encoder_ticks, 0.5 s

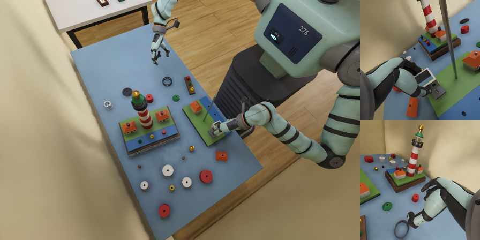R joints 36 85 -47 106 115 -39 18, 459 -301 202, -13 42 -90, 96 30 0, 41, tips 12 3 98, 12 76 99, 5 36 62. L joints 27 44 -43 128 49 -90 94, 400 114 136, -2 -25 -97, -100 6 1, 35, tips 13 -15 105, 18 -62 106, 3 -62 105. Torso joints 295. Base. Camera 712 222 819, -24 -31 -92, -85 52 5
2459,3012,1515,3253,3358,1604,2250,41,12,3,98,12,76,99,5,36,62,2352,2554,1555,3502,2606,1027,3117,35,13,-15,105,18,-62,106,3,-62,105,295,0,0,2048

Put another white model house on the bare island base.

2459,3012,1515,3252,3359,1604,2249,41,12,3,98,12,76,99,5,36,62,2297,2499,1501,3409,2450,1122,3110,20,15,-32,101,18,-50,103,3,-56,103,295,0,0,2048
